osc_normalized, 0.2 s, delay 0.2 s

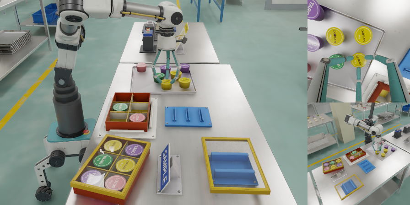R 524 -423 45, 0 -1 -100, -29 -96 1, 41, tips 0 -26 199, 25 14 199, -23 13 199. Base. Camera 317 -1563 598, 11 86 -50, 99 -13 -1

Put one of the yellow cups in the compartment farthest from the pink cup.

[-0.007, -0.005, 0.149, 0.000, 0.005, 0.049, 0.70, 0.000, 0.000, 0.000, 0.000, 0.000, 0.000, 0.000, 0.000, 0.000, 0.000, 0.000, 0.000]
